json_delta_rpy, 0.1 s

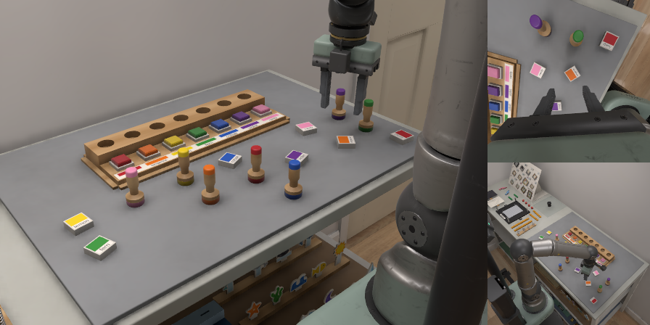R 352 -155 961, 1 1 -100, -93 -36 -1, 54. Camera -229 556 1371, 67 -54 -51, -64 -77 -1

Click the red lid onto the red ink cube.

{"arm": {"position": {"x": -11.1, "y": -20.9, "z": 0.4}, "rotation": {"roll": -0.4, "pitch": -0.3, "yaw": -3.8}}}
